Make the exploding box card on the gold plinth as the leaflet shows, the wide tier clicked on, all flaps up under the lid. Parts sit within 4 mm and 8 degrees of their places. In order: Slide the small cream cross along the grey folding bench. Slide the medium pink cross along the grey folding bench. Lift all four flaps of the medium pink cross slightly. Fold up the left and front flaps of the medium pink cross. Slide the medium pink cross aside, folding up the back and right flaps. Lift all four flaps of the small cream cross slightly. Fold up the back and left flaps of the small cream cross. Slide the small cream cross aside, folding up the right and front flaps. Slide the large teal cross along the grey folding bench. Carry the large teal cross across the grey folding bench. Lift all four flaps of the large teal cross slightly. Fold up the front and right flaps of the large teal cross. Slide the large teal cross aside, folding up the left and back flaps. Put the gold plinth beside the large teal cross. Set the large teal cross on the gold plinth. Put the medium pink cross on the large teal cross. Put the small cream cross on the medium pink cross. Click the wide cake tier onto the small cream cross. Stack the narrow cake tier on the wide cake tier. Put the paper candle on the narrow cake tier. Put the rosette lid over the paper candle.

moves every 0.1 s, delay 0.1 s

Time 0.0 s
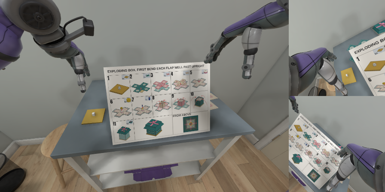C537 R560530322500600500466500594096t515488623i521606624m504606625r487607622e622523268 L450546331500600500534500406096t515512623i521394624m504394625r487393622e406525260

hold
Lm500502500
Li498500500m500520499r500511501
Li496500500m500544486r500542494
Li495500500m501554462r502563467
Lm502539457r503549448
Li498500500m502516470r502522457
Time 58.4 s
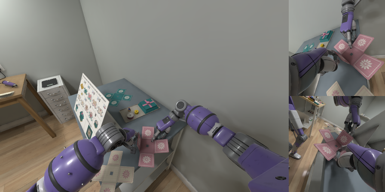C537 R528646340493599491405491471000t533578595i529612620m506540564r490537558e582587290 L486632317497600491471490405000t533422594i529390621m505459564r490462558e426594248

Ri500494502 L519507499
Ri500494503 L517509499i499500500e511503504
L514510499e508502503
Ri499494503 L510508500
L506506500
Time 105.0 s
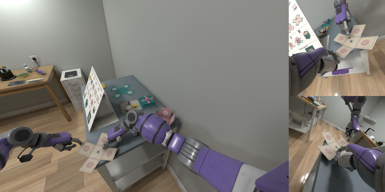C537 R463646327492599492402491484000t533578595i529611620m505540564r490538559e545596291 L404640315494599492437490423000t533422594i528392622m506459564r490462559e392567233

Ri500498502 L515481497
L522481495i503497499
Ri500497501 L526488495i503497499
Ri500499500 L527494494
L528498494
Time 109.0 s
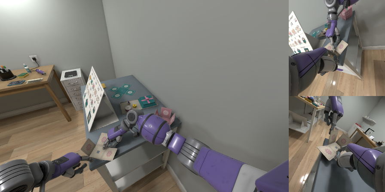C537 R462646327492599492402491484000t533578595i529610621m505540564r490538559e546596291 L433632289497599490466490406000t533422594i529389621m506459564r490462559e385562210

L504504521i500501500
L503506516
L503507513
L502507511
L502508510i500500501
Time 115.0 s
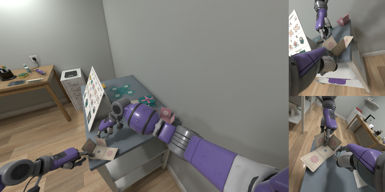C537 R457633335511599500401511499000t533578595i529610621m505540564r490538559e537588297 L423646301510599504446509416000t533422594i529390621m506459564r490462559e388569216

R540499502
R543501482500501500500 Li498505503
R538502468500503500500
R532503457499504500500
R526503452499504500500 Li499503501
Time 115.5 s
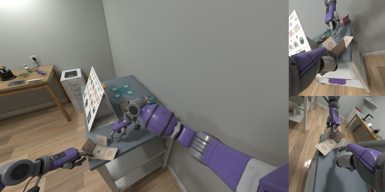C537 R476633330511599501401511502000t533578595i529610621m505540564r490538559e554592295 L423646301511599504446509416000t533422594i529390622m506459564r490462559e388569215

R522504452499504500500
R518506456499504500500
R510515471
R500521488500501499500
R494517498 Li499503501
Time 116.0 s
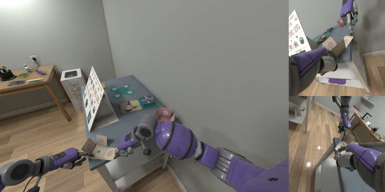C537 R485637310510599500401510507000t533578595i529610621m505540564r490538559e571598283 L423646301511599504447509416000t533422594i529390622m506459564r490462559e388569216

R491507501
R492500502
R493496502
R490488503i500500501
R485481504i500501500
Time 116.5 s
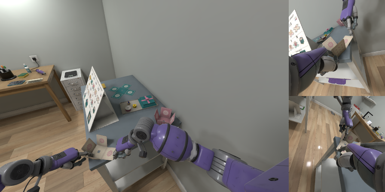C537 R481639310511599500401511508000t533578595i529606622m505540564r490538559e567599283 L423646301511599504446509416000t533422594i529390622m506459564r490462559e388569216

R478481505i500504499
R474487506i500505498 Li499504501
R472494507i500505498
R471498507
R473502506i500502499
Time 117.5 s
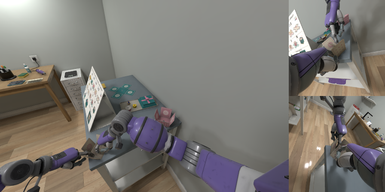C537 R460635315511599499401511508000t533578595i529611621m505540564r490538559e547597289 L423646301510599504446509416000t533422594i529390621m506459564r490462559e388569216

R494506502
R499502500i500502499 Li499504502
R514494497i500501499
R530488493i500501499
R541488492i500498500
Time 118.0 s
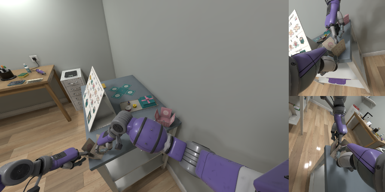C537 R462635315511599500401511508000t533578595i529612621m505540564r490538559e547597289 L423646301511599504446509416000t533422594i529390621m506459564r490462559e388569215

R544488491
R535475493499500500500 Li499505501
R524463495
R512470498
R504488499
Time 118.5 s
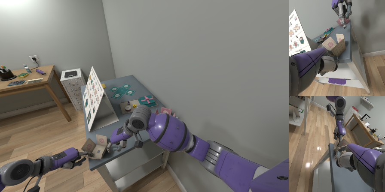C537 R479622311510599500401510508000t533578595i529610621m505540564r490538559e563596288 L423646301511599504447509416000t533422594i529390621m506459564r490462559e388569215

hold
Li499506502
hold
hold
R500500501 Li499506503
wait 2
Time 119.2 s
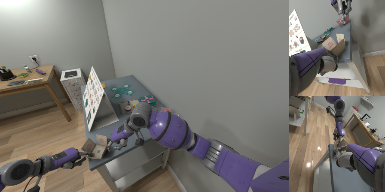C537 R479621311511599499401511508000t533578595i529610621m505540564r490538559e564595290 L423646301511599504447509416000t533422594i529390621m506459564r490462559e388569216

R507496489 L509504507i499505502
R515492476 L519504516
R520491469 L526504521
R520492472 L526504522i500503501e509508527
R512495482 L525505522e510507527
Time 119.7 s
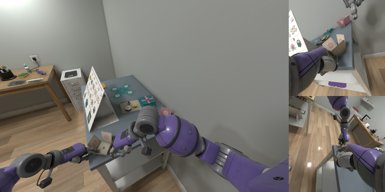C537 R485618302510599500401510508000t533578595i529610621m505540564r490538559e569596287 L430646308511599504447510416000t533422594i528393623m506459564r490462559e390571221

L524505522
L525505522
L526504522i501501500
L526504522
L525504522i501500500
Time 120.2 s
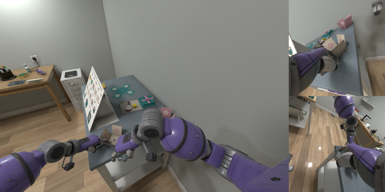C537 R487617298511599499401511508000t533578595i529610621m505540564r490538559e572596285 L442645319511599504447509416000t533422594i528394623m506459564r490462559e396575232

L525504522i501498499
L525504522
L525503522i500498499
L525502522
L525502523
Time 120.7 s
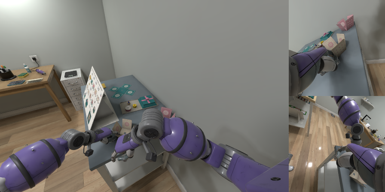C537 R487617298511599499401511508000t533578595i529610621m505540564r490538559e572596285 L455646331511599503446509416000t533422594i529390621m506459564r490462559e404578244

L524502522e522500525
L525502522
L524502522i499501501
L525502523
L524501523
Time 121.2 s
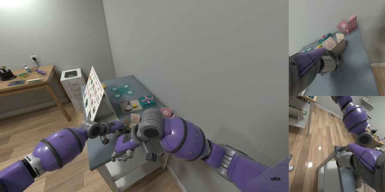C537 R487617298511599499401511508000t533578595i529610621m505540564r490538559e572596285 L467646342511599503446508416000t533422594i529390621m506459564r490462559e416580256

L525502523
L524502522
L525502522
L523499520
L515486510
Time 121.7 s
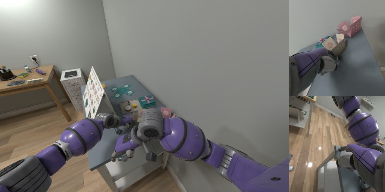C537 R487617298511599499401511508000t533578595i529610621m505540564r490538559e572596285 L479646354511599503446508416000t533422594i528390621m506459564r490462559e431579267

L506471500e487486504
L499461492
L498459490
L498460491i501499500
L499461494
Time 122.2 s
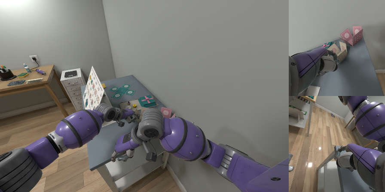C537 R487617298511599499401511508000t533578595i529610621m505540564r490538559e572596285 L482630352509600503446507416000t533422594i528391622m506459564r490462559e427573268

L499475497
L500490499
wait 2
L500500500
Lt499507508i497501500m500500501
Lt497528524i493502501m500500503r500500501
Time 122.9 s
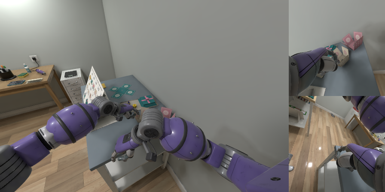C537 R487617298511599499401511508000t533578595i529610621m505540564r490538559e572596285 L481621351509600502446507416000t533422594i529390622m506459564r490462559e422569268

Lt491557531i491503502m500499507r500499504
Lt485577520i490504502m501499507r500498506
Lt486559506i493503501m501499505r500498506
Lt491536496m500498504
hold
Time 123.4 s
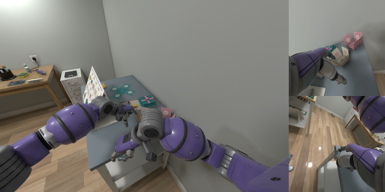C537 R487617298511599499401511508000t533578595i529610621m505540564r490538559e572596285 L481621351509600502446507416057t519498627i517394624m506459572r490461565e422569268

hold
R501481501498498504500 L493480497499500500500t499502499
R502462502496497507500 L487460495498499500500e482479499
R504452501494495509500 L483447495498498500500e480472500
R504457498493495507500 L483448495496498500500e484473500
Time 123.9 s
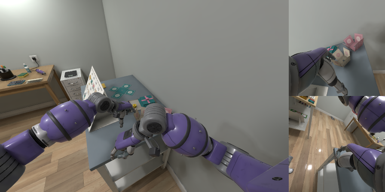C537 R488610299506600497400506505000t533578595i529610621m505540564r490538559e573594287 L479614350510600502447506416071t515512623i516394624m506457574r490460566e419566268

R503473498496496504500 L484449498495497499500e489473502
R501489499 L484448500494497499500
R501499499499500500500 L484448501494496498500
L484448501494496498500
L484447500494496498500
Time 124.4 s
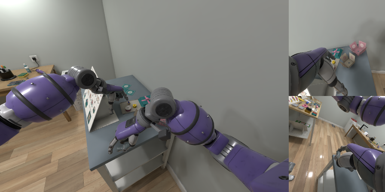C537 R489598298499600491400499500000t533578595i529610621m505540564r490538559e573591291 L471588348511599494451500413072t515512623i516394624m506457574r490460566e413552269

L486452499494497499500
L491469499496498499500
L497487499
hold
hold
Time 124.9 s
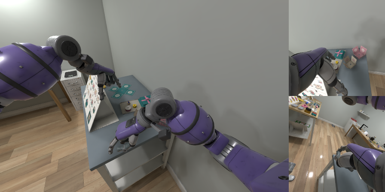C537 R489598298499600491400499500000t533578595i529610621m505540564r490538559e573591291 L465569348514598487456495411072t515512623i516394624m506457574r490460566e413542270

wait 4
B500501499
B501503498
B501504497
B501505496
B501506495
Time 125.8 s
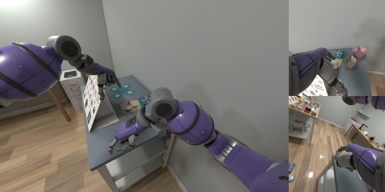C537 R489598298499600491400499500000t533578595i529610621m505540564r490538559e573591291 L465569348514598487456495411072t515512623i516394624m506457574r490460566e413542270

R500500500 B502507495
B502509494
B502510493
B502511492
B502512491
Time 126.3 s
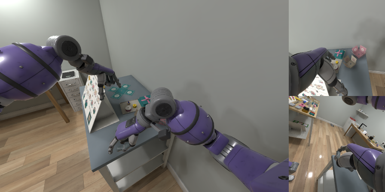C537 R489598298499600491400499500000t533578595i529610621m505540564r490538559e573591291 L465569348514598487456495411072t515512623i516394624m506457574r490460566e414542270

B503513490
B503514489
B504515488
B504516487
B504518486
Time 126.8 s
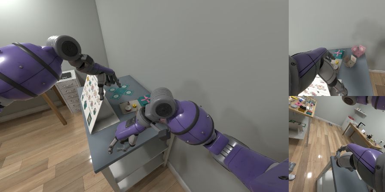C537 R488598298499600491400499500000t533578595i529610621m505540564r490538559e573591291 L465569348514598487456495411072t515512623i516394624m506457574r490460566e414542270

B504519486
B504520485
B504521484
B505522483
B505523483
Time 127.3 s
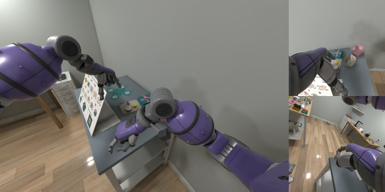C537 R489598298499600491400499500000t533578595i529610621m505540564r490538559e573591291 L465569348514598487456495411072t515512623i516394624m506457574r490460566e414542270

B506524482
B506525481
B506526479
B506527479
B506528479
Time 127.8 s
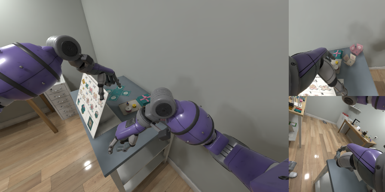C537 R489598298499600491400499500000t533578595i529610621m505540564r490538559e573591291 L465569348514598487456495411072t515512623i516394624m506457574r490460566e414542270

B506529478
B507530477
B507530477
B507531476
B507532475
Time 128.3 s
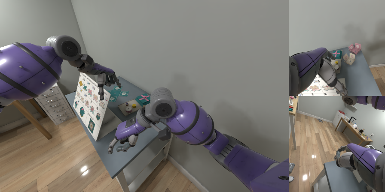C537 R489598298499600491400499500000t533578595i529610621m505540564r490538559e573591292 L465569348514598487456495411072t515512623i516394624m506457574r490460566e414542270

B508533475
B508534475
B508535474
B508536472
B508536472
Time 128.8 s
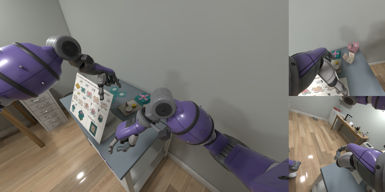C537 R488598298499600491400499500000t533578595i529610621m505540564r490538559e573591292 L465569348514598487456495411072t515512623i516394624m506457574r490460566e414542269

B508536472
B509537472
B509537472
B509538471
B509539470
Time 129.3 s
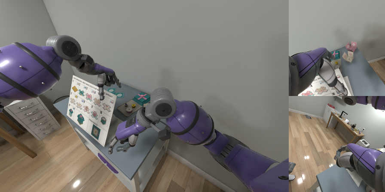C537 R489598298499600491400499500000t533578595i529610621m505540564r490538559e574591292 L465569348514598487456495411072t515512623i516394624m506457574r490460566e414542270

B509540469
B509541469
B510542468
B510542468
B510541469
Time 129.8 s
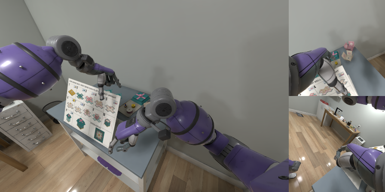C537 R489598298499600491400499500000t533578595i529610621m505540564r490538559e574591292 L465569348514598487456495411072t515512623i516394624m506457574r490460566e415542270

B510542468
B510542468
B510542467
B510543466
B510543467
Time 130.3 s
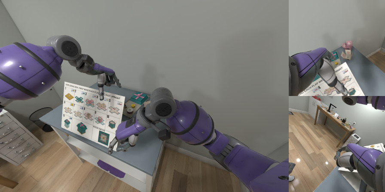C537 R489598298499600491400499500000t533578595i529610621m505540564r490538559e574591292 L465569348514598487456495411072t515512623i516394624m506457574r490460566e414542269

B510544467
B510544467
B510543467
B511543467
B511544466
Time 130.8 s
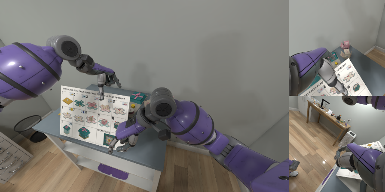C537 R489598298499600491400499500000t533578595i529610621m505540564r490538559e574591292 L465569348514598487456495411072t515512623i516394624m506457574r490460566e415542270

B511544466
B510544467
B510544467
B510544466
B511544465
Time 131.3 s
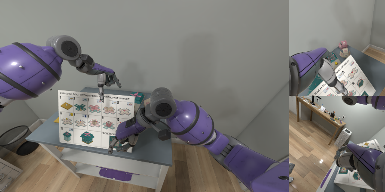C537 R489598298499600491400499500000t533578595i529610621m505540564r490538559e574591292 L465569348514598487456495411072t515512623i516394624m506457574r490460566e414542270

B511545466
B510544467
B510544466
B510544466
B510543467
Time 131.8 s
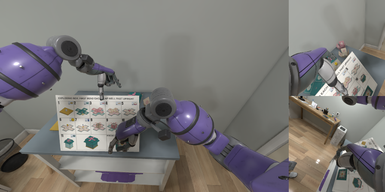C537 R489598298499600491400499500000t533578595i529610621m505540564r490538559e574591292 L465569348514598487456495411072t515512623i516394624m506457574r490460566e415542270

B510543467
B511543467
B511543467
B510542468
B510542468
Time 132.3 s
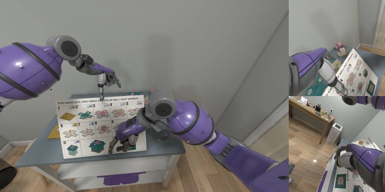C537 R489598298499600491400499500000t533578595i529610621m505540564r490538559e574591292 L465569348514598487456495411072t515512623i516394624m506457574r490460566e415542270

B510542468
B509540469
B509540470
B509539470
B509539470
